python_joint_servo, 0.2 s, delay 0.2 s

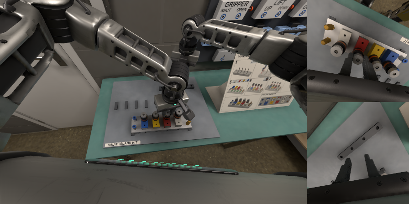R joints 83 22 -89 72 -95 87 68, 530 -106 964, 0 0 -100, -30 -95 0, 34. L joints 99 3 -114 106 -88 65 -59, 314 -44 930, 0 0 -100, -33 94 -1, 25. Torso joints 470. Base. Head 4 57. Camera 110 4 1329, 54 4 -84, 7 -100 0
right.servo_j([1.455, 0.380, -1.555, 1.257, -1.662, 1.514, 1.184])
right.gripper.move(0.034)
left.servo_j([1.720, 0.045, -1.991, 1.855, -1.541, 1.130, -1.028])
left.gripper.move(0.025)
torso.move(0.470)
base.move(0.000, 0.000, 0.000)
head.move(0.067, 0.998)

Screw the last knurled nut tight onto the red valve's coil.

left.servo_j([1.698, 0.055, -1.971, 1.854, -1.553, 1.153, -2.002])
left.gripper.move(0.000)
